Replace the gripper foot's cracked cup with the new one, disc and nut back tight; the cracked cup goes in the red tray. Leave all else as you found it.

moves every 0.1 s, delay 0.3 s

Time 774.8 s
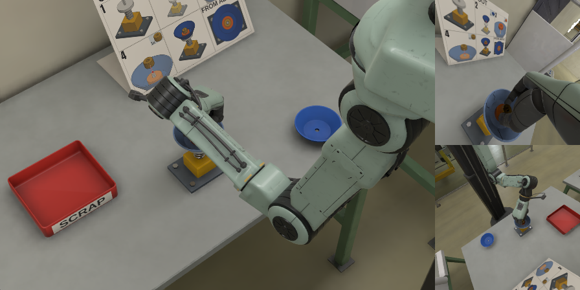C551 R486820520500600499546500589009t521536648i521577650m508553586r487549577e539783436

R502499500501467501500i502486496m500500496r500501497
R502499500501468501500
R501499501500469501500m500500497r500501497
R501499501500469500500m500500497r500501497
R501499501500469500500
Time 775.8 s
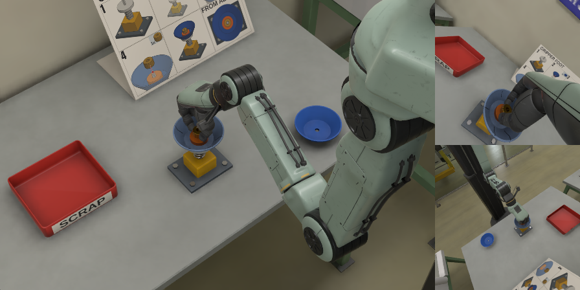C551 R486820520501600500428501569009t521536648i521576650m508553576r487551568e552786431

R500499503500462501500
R500499503500460501500
R499499503500457500500
R499499503499456500500t499512497i502489497r500501500
R499499503499461500500t500504499i501496499r500501500
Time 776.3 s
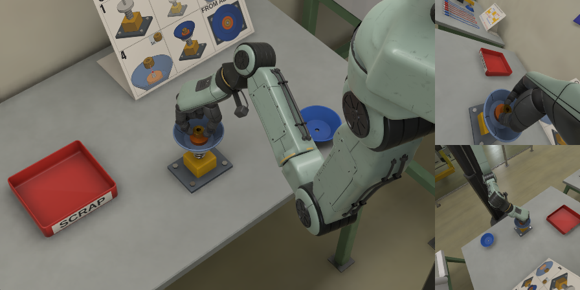C551 R486820519500600500401500510010t520536648i521576650m508554576r487551567e549783444

R498499502500469500500t500499500i499500500r500499500
R498498502500481500500i499501500r500499500
Rt498500500
Rt498500500i500501500
R500500500t499498500i500502500
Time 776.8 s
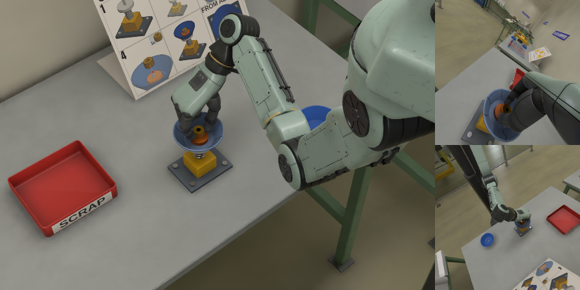C551 R486820520500600500419500441011t522535649i521577650m508554576r487552567e541774463

Rt499497499i499504499
hold
Rt500498500i500502500m500500502r500499504
R500500500500514500500m500498508r500499506
R500500500500533500500t500499501m500499510r500499506
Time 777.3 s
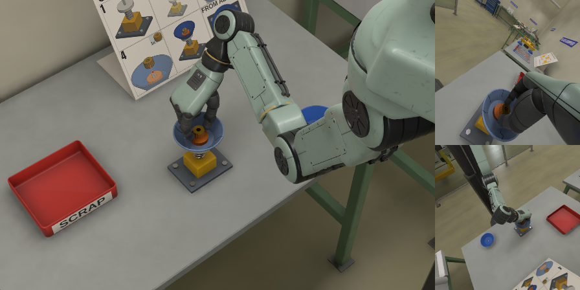C551 R486820520500600500423500436016t520532649i520580650m508554576r487551567e540773465

R501500499500543500500r500499507
R501499499500545500500i499500500m500501504r500499506
R500500499501543501500m500500503
R500501499501541501500m500500503r500500502
R500500500501539500500
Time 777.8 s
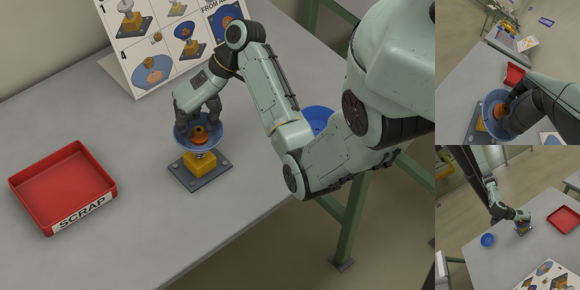C551 R486820520501600500404501472019t520529649i520582650m508552585r487549575e545779455

R500500500501536500500m500500502r500500501
R500500500501533500500
R500500500501532500500
R500500500501532500500
R500500499501531500500
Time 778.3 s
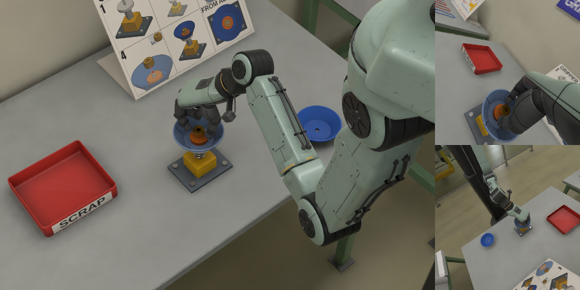C551 R486820520500600499411501547019t520529649i520583650m508552589r487549579e551785436

R500500500501530500500
R500500500501531500500
R500500500500531500500
R500500500500531499500
R499500500500531499500t499502500i500499500
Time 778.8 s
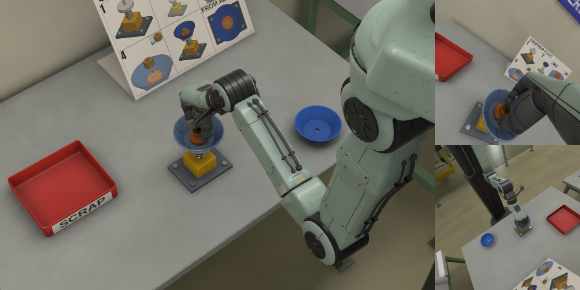C551 R486820520500600499453500588019t520529649i520583650m508552589r487549580e552786428

R499500500500533499500t500506500i501496500
R500500500500536499500t500506500i501495500
R500500500500538499500t500506500i500495500
R499500500500538499500t500505499i500495500
R499500500499537499500t501503499i500498500
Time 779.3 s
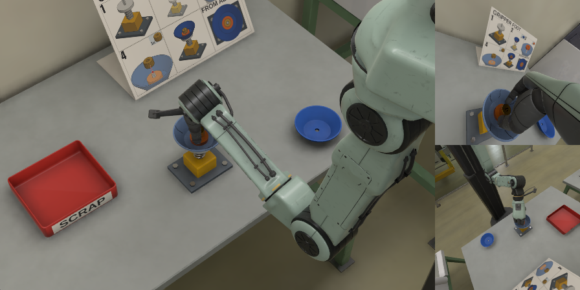C551 R486820520499600500513500599016t519531649i520582650m508552589r487549580e546785431

R500500500499535499500t502508498i501492498m500500498r500500498
R500500500499509499500t502514496i502487496m500500496r500500496
R500500500499476499500t502516495i502485495
R501499499500460500500t502516496i502485496m500500496r500500496
R501499499500457500500m500500496r500500497
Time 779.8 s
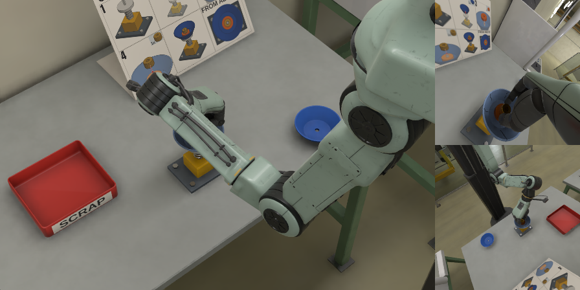C551 R486820520499600500575500567011t519535649i521578650m508552589r487549579e531780442

R501499500500460500500m500500496r500500497
R500500501500463501500t500515496m500500496r500500497
R500500501500464501500
R501499500501466501500m500500496r500501497
R501500500501468501500
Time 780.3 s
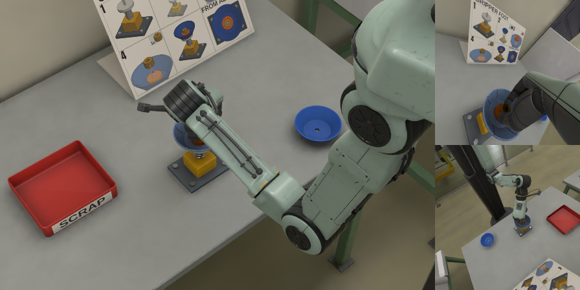C551 R486820520501600499520501598009t521536649i520577650m508553582r487549573e544784433

R500500501500469501500
R500500501500469501500m500501498r500501498
R500500501500470501500
R500500501500470501500
R500499501499469500500t500516495r499501499
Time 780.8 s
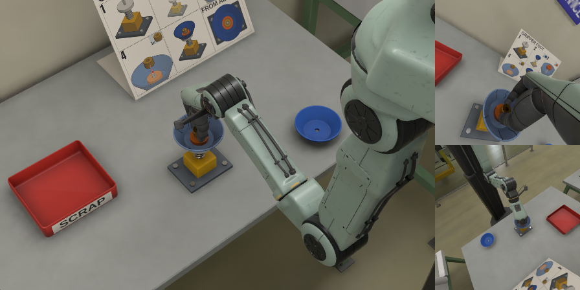C551 R486820520501600500458500591009t520536649i521577650m508553578r487550570e552786428

R500499501499468500500
R500499501500472501500
R500498501500485501500
R500497501
R499496501
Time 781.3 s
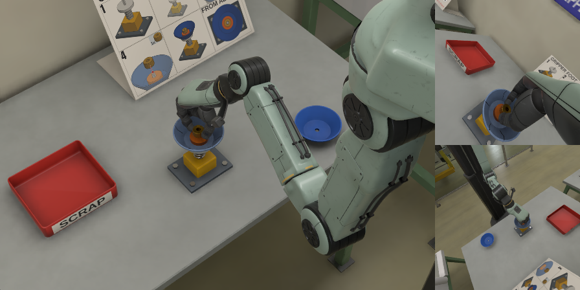C551 R486820520501600500414501551010t520536649i521577650m508554576r486551567e551785434

Rt501514496i502487496
Rt501509498i501491497
Rt501507499i501493498
hold
Rr500500501
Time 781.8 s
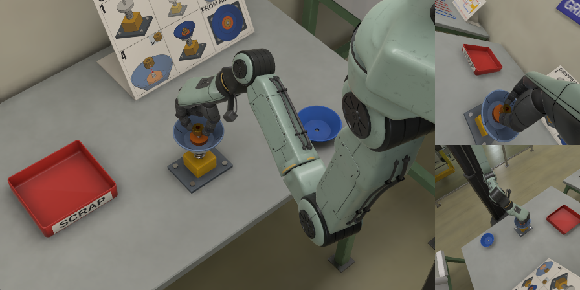C551 R486819520500600500408500540010t519536648i521577650m508554576r486551567e551784437

R500498500m500500501
R500497500
R500493499500501500500
R498486497500504500500
R492483491500507500500
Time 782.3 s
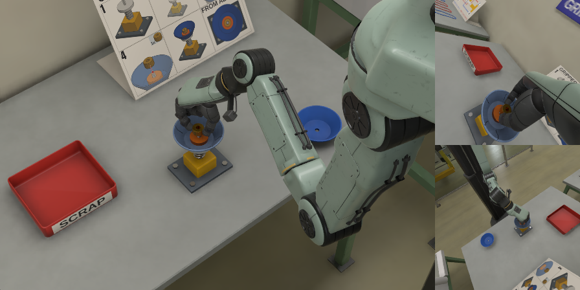C551 R486819520500600500408500540011t519536649i521577650m508554576r486551568e551784437

R480490479500511500500t501509498i501492498
R470497469500513500500t502511497i502490497m500500499
R467500464500514500500t502513497i502489497r500500499
R466502463500514500500t502514496i502487496
R468508465500515500500t502515496i502486496
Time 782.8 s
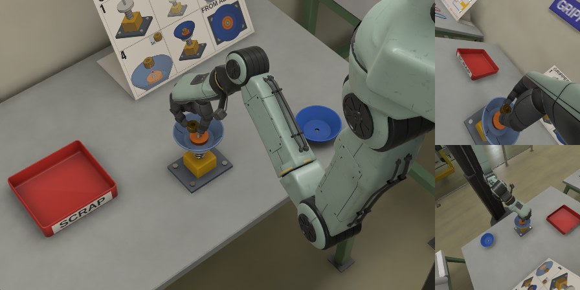C551 R482813516500600500413500550010t519536649i521577650m508554577r486551568e550785435

R472516470500514500500i502485496
R477529475500510501500t502515496
R484539482500505501500
R492546491
R497548497
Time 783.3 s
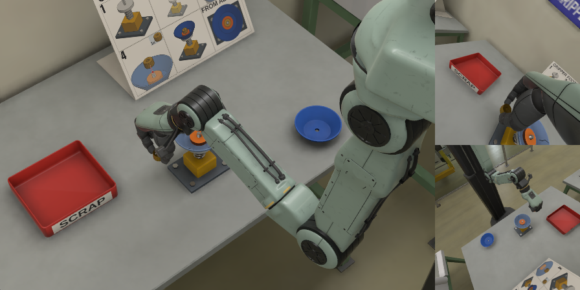C551 R463816498501600500430500571009t519537649i521577650m508554576r486551567e550786427

R500547500
R501541500
R501531500
R501522500t501509498i501491498
R501515501t500502500i500498500
